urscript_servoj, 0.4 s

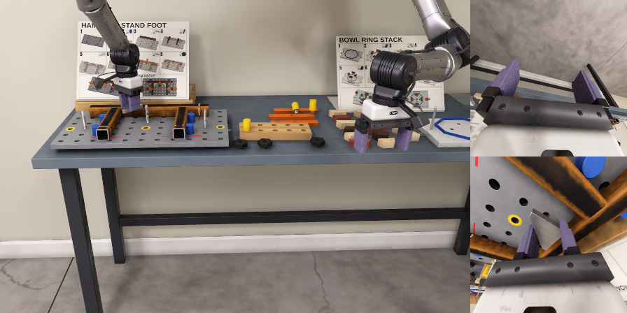R joints -26 78 -98 96 -64 -38 24, -190 -524 97, 0 0 -100, -81 -59 0, 38. L joints 35 17 -61 94 38 -97 59, 446 50 180, 0 0 -100, 0 -100 0, 94. Torso joints 612. Base. Camera 1278 -462 593, -88 18 -44, 20 98 0
servoj([-0.4509, 1.3614, -1.7098, 1.6749, -1.1189, -0.6611, 0.4179]) # right
rq_move(153) # right
servoj([0.6085, 0.3007, -1.0615, 1.6368, 0.6715, -1.6894, 1.0308]) # left
rq_move(0) # left
set_torso([0.612])
set_base([0.000, 0.000, 0.0000])

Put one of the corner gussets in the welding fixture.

servoj([-0.4484, 1.3518, -1.7058, 1.6620, -1.1152, -0.6541, 0.4252]) # right
rq_move(254) # right
set_base([0.000, 0.000, -0.0002])
